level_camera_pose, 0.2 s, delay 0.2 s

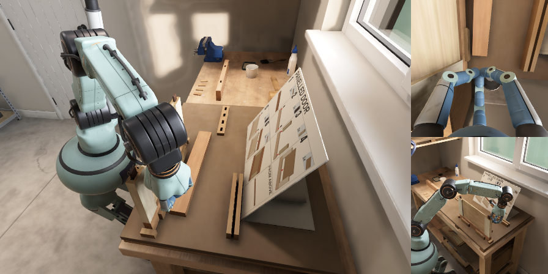R -102 453 321, -7 97 24, 76 21 -62, 1, tips 0 -9 145, 7 4 145, -8 4 145. Base. Camera 628, -3 65 76, 100 5 0
R474613330493597524576521438001t500500500i500500500m500500500 B500500500

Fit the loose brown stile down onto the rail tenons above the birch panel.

R472632331492594532564529429004t500500501i502501502m499501502
